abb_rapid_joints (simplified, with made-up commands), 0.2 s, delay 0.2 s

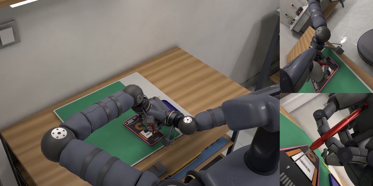R joints 69 24 -96 102 -26 -50 85, 608 68 836, 73 25 -64, 46 51 73, 0, tips 35 65 102, 21 42 64, 5 40 64, -10 38 59, -22 38 55. L joints 99 42 -101 108 105 -55 -26, 472 78 859, 3 12 -99, -6 99 11, 0, tips 17 -37 106, 19 -57 108, 6 -45 64, -10 -42 57, -22 -41 52. Torso joints 565. Base. Camera -283 470 1796, 69 -31 -66, -39 -92 2
T_ROB_R: MoveAbsJ [68.9,24.2,-96.4,101.6,-25.6,-49.9,84.9], v10, fine, tool0;
T_ROB_R: g_MoveTo 0.0;
T_ROB_R: Set_thumb [34.8,65.2,101.9];
T_ROB_R: Set_index [20.7,41.7,64.0];
T_ROB_R: Set_middle [5.4,40.0,64.2];
T_ROB_R: Set_ring [-9.9,38.0,59.0];
T_ROB_R: Set_little [-22.1,37.8,54.9];
T_ROB_L: MoveAbsJ [98.6,41.9,-100.7,107.8,105.5,-54.6,-26.2], v10, fine, tool0;
T_ROB_L: g_MoveTo 0.0;
T_ROB_L: Set_thumb [17.2,-36.8,106.3];
T_ROB_L: Set_index [18.7,-57.2,107.7];
T_ROB_L: Set_middle [5.9,-44.5,64.3];
T_ROB_L: Set_ring [-10.2,-42.5,56.9];
T_ROB_L: Set_little [-21.9,-41.4,51.9];
Set_torso [564.7];
Set_base [0.0,0.0,0.0];

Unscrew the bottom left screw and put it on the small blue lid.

T_ROB_R: MoveAbsJ [69.0,24.2,-96.4,101.6,-25.4,-50.0,84.8], v10, fine, tool0;
T_ROB_R: Set_thumb [34.3,65.5,101.7];
T_ROB_R: Set_index [20.6,41.7,64.5];
T_ROB_R: Set_middle [5.4,39.7,64.3];
T_ROB_R: Set_ring [-9.9,38.0,58.9];
T_ROB_R: Set_little [-21.8,37.4,55.0];
T_ROB_L: MoveAbsJ [92.1,36.3,-92.8,96.7,117.6,-71.4,-64.0], v300, fine, tool0;
T_ROB_L: Set_thumb [17.9,-41.5,104.1];
T_ROB_L: Set_index [18.8,-54.2,106.7];
T_ROB_L: Set_middle [5.9,-44.5,64.1];
T_ROB_L: Set_ring [-10.6,-42.8,57.2];
T_ROB_L: Set_little [-21.5,-40.6,52.7];
